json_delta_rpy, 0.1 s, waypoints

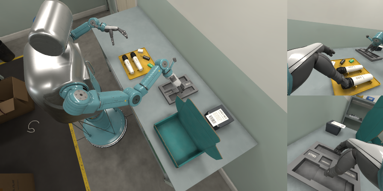R 667 -205 62, 42 2 -91, 4 -100 0, 75, tips 15 2 125, 21 92 125, 4 92 125. L 418 295 165, 16 -75 -64, -98 -7 -16, 96, tips 15 12 123, 21 -106 124, 4 -106 125. Base. Camera 244 -614 939, 16 44 -88, 91 -40 -3

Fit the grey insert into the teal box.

{"right": {"position": {"x": 0.1, "y": -0.2, "z": -22.2}, "grip": 0.77, "thumb": {"thumb_x": 0.2, "thumb_y": 0.2, "thumb_z": -0.2}, "index": {"index_x": 0.0, "index_y": 0.1, "index_z": 0.3}, "middle": {"middle_x": 0.0, "middle_y": -0.1, "middle_z": 0.0}}, "left": {"position": {"x": -0.3, "y": -0.4, "z": 0.1}}}
